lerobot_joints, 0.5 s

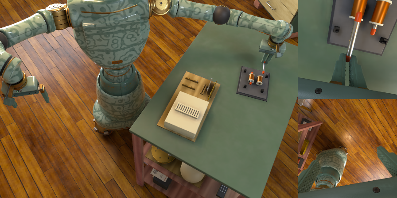R joints 119 52 -86 81 -139 146 153, 522 -355 1150, 0 0 -100, 0 -100 0, 110. L joints 53 75 -16 44 106 -126 -27, 359 750 965, 2 0 -100, -49 -87 -1, 8. Torso joints 293. Base. Camera 1148 -26 2014, -54 11 -84, 19 98 1
{"right_j1.pos": 119.1, "right_j2.pos": 51.7, "right_j3.pos": -85.7, "right_j4.pos": 80.7, "right_j5.pos": -138.7, "right_j6.pos": 145.5, "right_j7.pos": 153.1, "right_grip.pos": 100, "left_j1.pos": 53.0, "left_j2.pos": 75.3, "left_j3.pos": -15.5, "left_j4.pos": 44.1, "left_j5.pos": 106.0, "left_j6.pos": -125.6, "left_j7.pos": -26.5, "left_grip.pos": 8, "t1.pos": 293.1, "forward.pos": 0.0, "left.pos": 0.0, "turn_left.pos": 0.0}

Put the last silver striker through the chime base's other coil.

{"right_j1.pos": 119.1, "right_j2.pos": 51.8, "right_j3.pos": -85.7, "right_j4.pos": 80.7, "right_j5.pos": -138.7, "right_j6.pos": 145.5, "right_j7.pos": 153.0, "right_grip.pos": 100, "left_j1.pos": 43.4, "left_j2.pos": 75.2, "left_j3.pos": -13.7, "left_j4.pos": 43.0, "left_j5.pos": 105.0, "left_j6.pos": -115.5, "left_j7.pos": -33.0, "left_grip.pos": 8, "t1.pos": 293.1, "forward.pos": -0.1, "left.pos": 0.0, "turn_left.pos": 0.0}
